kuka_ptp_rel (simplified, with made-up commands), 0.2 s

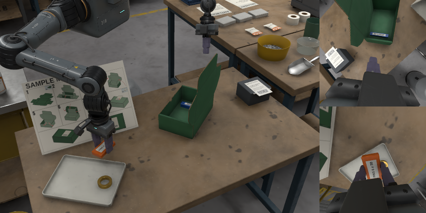R joints 104 78 -116 100 -77 0 21, 407 -507 123, 0 -1 -100, 100 0 0, 44. L joints 95 52 -92 114 -64 4 66, 497 149 231, 21 -40 -89, -98 -9 -19, 0. Torso joints 420. Base. Camera 1081 -1153 1002, -43 66 -61, 85 53 -2

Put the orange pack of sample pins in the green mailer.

R: PTP_REL {A1 -1.17, A2 -4.41, A3 2.55, A4 2.97, A5 -1.03, A6 0.54, A7 17.10}
R: GRIP(34.5)
